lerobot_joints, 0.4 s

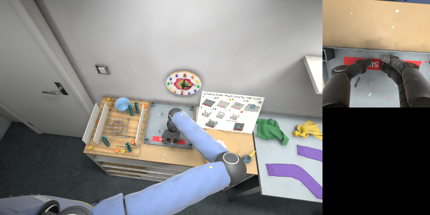R joints 83 65 -111 102 -64 -9 37, 643 -509 31, -1 0 -100, 1 100 0, 24, tips 0 -24 176, 15 22 178, -15 23 178. Torso joints 823. Base. Camera 131 -499 1312, 52 6 -85, 11 -99 0
{"j1.pos": 83.2, "j2.pos": 65.2, "j3.pos": -110.9, "j4.pos": 102.5, "j5.pos": -64.4, "j6.pos": -8.7, "j7.pos": 36.6, "grip.pos": 16, "thumb_x.pos": 0.0, "thumb_y.pos": -23.9, "thumb_z.pos": 176.1, "index_x.pos": 15.2, "index_y.pos": 22.1, "index_z.pos": 178.2, "middle_x.pos": -15.2, "middle_y.pos": 22.6, "middle_z.pos": 178.1, "t1.pos": 822.7, "forward.pos": 0.0, "left.pos": 0.0, "turn_left.pos": 0.0}

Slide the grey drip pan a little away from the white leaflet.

{"j1.pos": 82.2, "j2.pos": 68.3, "j3.pos": -110.6, "j4.pos": 107.0, "j5.pos": -64.1, "j6.pos": -11.0, "j7.pos": 37.5, "grip.pos": 16, "thumb_x.pos": 0.0, "thumb_y.pos": -24.2, "thumb_z.pos": 176.2, "index_x.pos": 15.2, "index_y.pos": 22.1, "index_z.pos": 178.3, "middle_x.pos": -15.2, "middle_y.pos": 22.9, "middle_z.pos": 178.2, "t1.pos": 822.8, "forward.pos": 0.1, "left.pos": 0.0, "turn_left.pos": 0.0}
